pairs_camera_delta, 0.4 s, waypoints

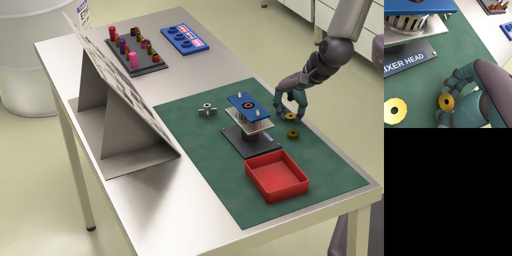R 251 -31 1622, 10 83 55, -77 -28 57, 23, tips 15 28 124, 23 66 125, 6 66 125, -10 43 56, -22 41 51. Base. Camera 903, -10 -83 -55

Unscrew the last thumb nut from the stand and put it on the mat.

position x=+0 y=+0 z=+0 rotation rx=+0.0 ry=+0.0 rz=-0.1 grip=-2 thumb thumb_x=+0 thumb_y=-1 thumb_z=+0 index index_x=+0 index_y=+1 index_z=+0 middle middle_x=+0 middle_y=+1 middle_z=+0 ring ring_x=-1 ring_y=+0 ring_z=+0 little little_x=+0 little_y=+0 little_z=+0 | base forward=+0 left=+0 turn_left=+0.0
